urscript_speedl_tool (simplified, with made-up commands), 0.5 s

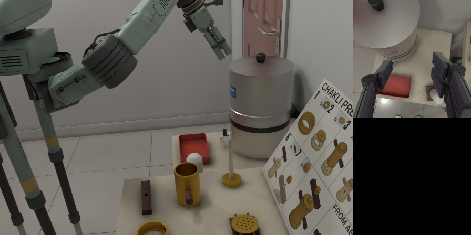R 109 316 1084, 49 87 8, 16 0 -99, 62. Base. Camera 744, -4 45 89, 100 8 0

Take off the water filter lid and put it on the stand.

speedl(in_tool([0.000, 0.000, 0.000, 0.00, 0.00, 0.00]), a=5)
rq_move(122)
set_base([0.104, 0.111, -0.005])
